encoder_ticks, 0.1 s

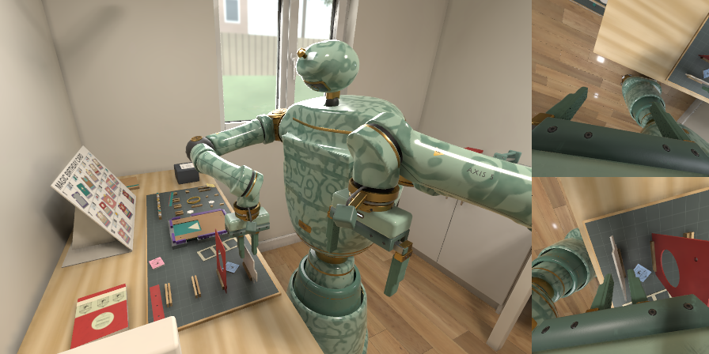R joints 88 13 -93 110 -136 108 -16, 375 9 85, 0 0 -100, 98 -18 0, 26. L joints 107 79 -77 135 153 -130 105, 336 320 250, -1 0 -100, -1 -100 0, 110. Torso joints 287. Base. Camera 664 515 555, -52 -76 -39, -83 56 1
3055,2190,992,3294,499,3272,1863,26,3263,2942,1175,3582,3794,568,3242,110,287,0,0,2048

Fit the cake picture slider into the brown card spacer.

3054,2189,991,3295,498,3272,1865,0,3263,2942,1175,3582,3793,568,3242,110,287,0,0,2048
